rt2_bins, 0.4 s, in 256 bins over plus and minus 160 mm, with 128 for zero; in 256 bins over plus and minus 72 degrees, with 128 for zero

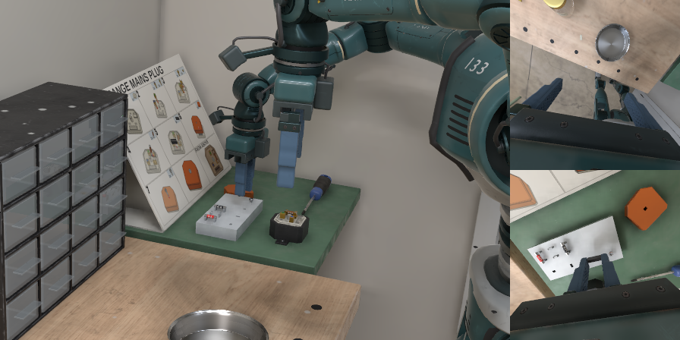R 491 -348 66, 0 -1 -100, -30 -95 0, 23. L 364 262 341, 0 0 -100, 0 -100 0, 110. Base. Camera 304 1292 694, 10 -94 -34, -99 -13 7

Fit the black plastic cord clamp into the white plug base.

0 70 159 131 129 127 136 211 128 128 128 128 128 128 0 128 128 128
